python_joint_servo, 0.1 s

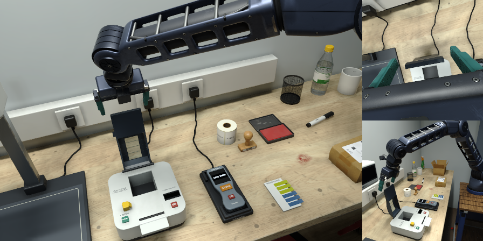R joints -45 38 13 69 -31 62 66, 753 598 281, 40 0 -92, -1 -100 0, 110. Camera 44 634 756, 76 -21 -62, -31 -95 -6
arm.servo_j([-0.787, 0.669, 0.220, 1.210, -0.535, 1.080, 1.160])
arm.gripper.move(0.110)

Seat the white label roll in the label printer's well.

arm.servo_j([-0.761, 0.630, 0.236, 1.176, -0.509, 1.145, 1.100])
